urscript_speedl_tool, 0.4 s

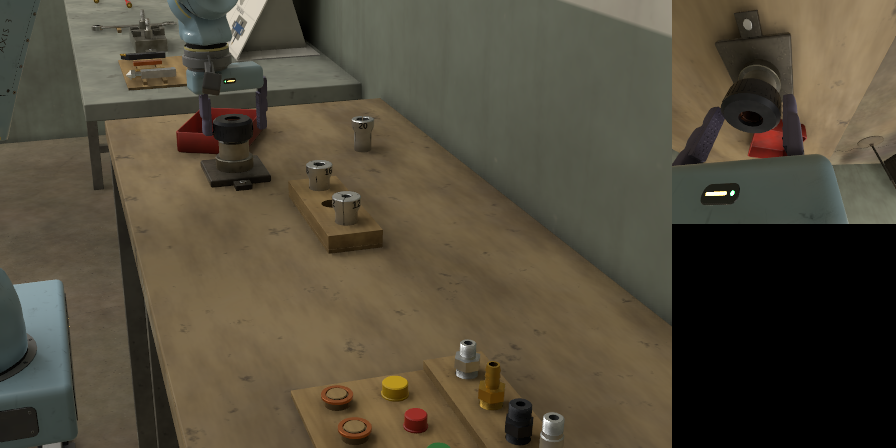R -186 409 1386, 0 100 -1, -92 0 -39, 72. Camera 489, 0 38 93, 100 1 0

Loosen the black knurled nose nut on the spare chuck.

speedl(in_tool([-0.056, -0.023, -0.002, 0.00, 0.00, 1.84]), a=5)
rq_move(2)
